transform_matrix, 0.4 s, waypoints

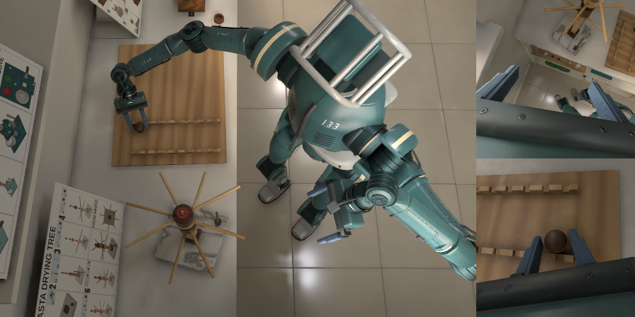R 453 -486 35, 25 60 -76, 92 -39 0, 43. L 313 218 475, 46 -27 -85, -52 -85 -1, 110. Base. Camera 652 295 1614, -24 -26 -94, -76 65 1
right matrix: 0.295 0.922 0.252 0.453 0.703 -0.388 0.596 -0.486 0.647 0.002 -0.763 0.035; gripper: 0.043
left matrix: 0.720 -0.523 0.457 0.313 -0.448 -0.852 -0.270 0.218 0.531 -0.011 -0.847 0.475; gripper: 0.110
base: 0.000 0.000 0.000

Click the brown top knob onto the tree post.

right matrix: 0.300 0.922 0.246 0.453 0.706 -0.388 0.593 -0.486 0.642 -0.004 -0.767 0.035; gripper: 0.003
